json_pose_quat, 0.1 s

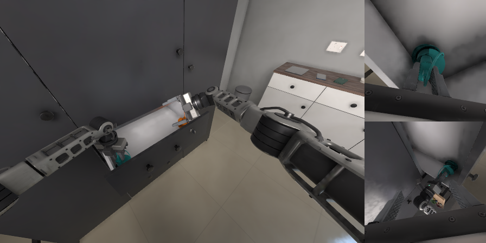R 574 108 256, -10 88 -46, -47 -45 -76, 94. L 433 344 85, 0 2 -100, 5 -100 -2, 24. Base. Head 6 42. Camera 123 8 624, 74 7 -67, 10 -100 0
{"right": {"position": [0.574, 0.108, 0.256], "rotation": [0.493, -0.835, 0.181, 0.166], "gripper": 0.094}, "left": {"position": [0.433, 0.344, 0.085], "rotation": [0.010, -1.000, -0.024, 0.000], "gripper": 0.024}, "base": [0.000, 0.000, 0.000], "head": [0.098, 0.733]}

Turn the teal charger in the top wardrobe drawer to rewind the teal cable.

{"left": {"position": [0.432, 0.344, 0.086], "rotation": [0.009, -0.996, -0.094, 0.001], "gripper": 0.013}, "head": [0.097, 0.733]}
